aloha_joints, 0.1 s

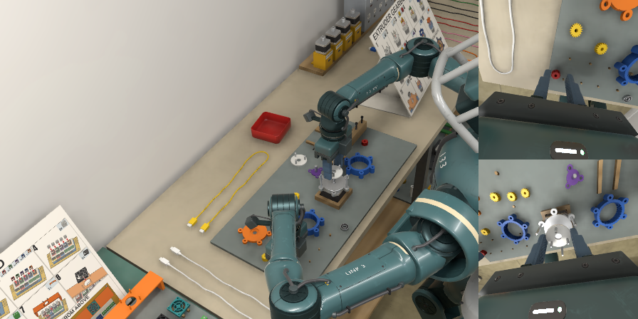R joints 96 12 -92 93 -84 89 -104, 424 18 115, 0 0 -100, 8 -100 0, 46. L joints 110 73 -119 125 -91 78 -124, 354 303 51, 0 -1 -100, 9 -100 0, 30. Torso joints 378. Base. Camera -209 940 1193, 54 -50 -68, -74 -66 -10
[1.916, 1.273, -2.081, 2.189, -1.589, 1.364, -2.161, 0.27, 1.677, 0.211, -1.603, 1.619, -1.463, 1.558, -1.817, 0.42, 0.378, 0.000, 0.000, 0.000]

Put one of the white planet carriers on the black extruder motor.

[1.916, 1.274, -2.082, 2.189, -1.589, 1.363, -2.160, 0.27, 1.656, 0.214, -1.619, 1.627, -1.487, 1.536, -1.813, 0.33, 0.378, 0.000, 0.000, 0.000]
